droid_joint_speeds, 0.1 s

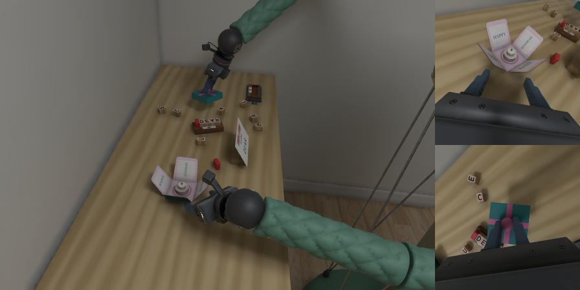R joints 66 67 -101 100 54 -45 -108, 724 -495 106, 35 -1 -94, -35 -93 -12, 25. L joints -4 0 -10 104 33 -59 136, 675 28 49, 54 -58 -62, -73 -68 1, 74. Torso joints 945. Base. Camera 606 608 717, 5 -78 -63, -99 -10 5

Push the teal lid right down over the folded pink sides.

[0.04, -0.24, 0.05, 0.01, 0.38, -0.02, -0.38, 0.81, 0.00, 0.00, 0.00, 0.00, 0.00, 0.00, 0.00, 0.33, 0.000, 0.000, 0.000, 0.00]
